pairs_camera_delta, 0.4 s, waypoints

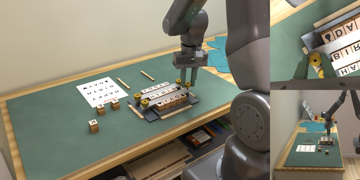R 192 -25 894, 3 85 52, -99 11 -12, 25. Base. Camera 528, -3 -85 -52

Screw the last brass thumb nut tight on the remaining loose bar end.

position x=+0 y=+4 z=+2 grip=-25 | base forward=+0 left=+0 turn_left=+0.0
